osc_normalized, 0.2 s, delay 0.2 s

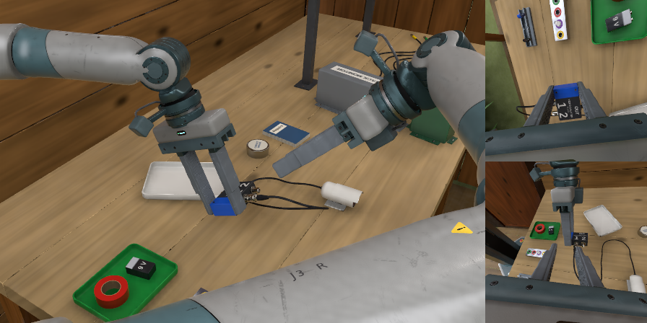R 649 -244 224, -18 71 -69, 97 0 -25, 40. L 633 -139 109, -2 -41 -91, 3 91 -41, 49. Camera 72 -470 653, 73 38 -57, 47 -88 1

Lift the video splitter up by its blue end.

[0.016, 0.079, -0.023, 0.054, 0.101, -0.194, 0.37, 0.000, 0.001, 0.028, -0.061, -0.007, 0.002, 0.39]
